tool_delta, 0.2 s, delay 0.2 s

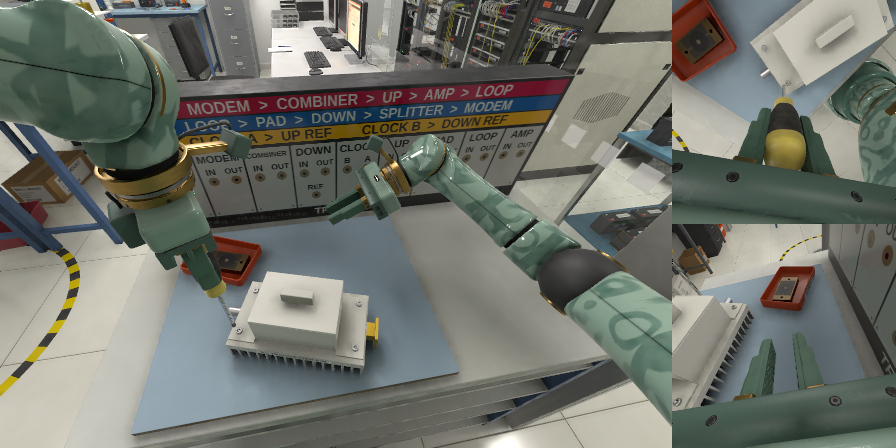R -5 365 407, -86 46 -20, -22 1 98, 20. L -162 270 201, 0 100 0, 57 0 -82, 29. Base. Head -7 44. Camera 493, 0 70 72, 100 0 0

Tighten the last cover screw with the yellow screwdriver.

R500500500 L500499500500500397471 B500500500
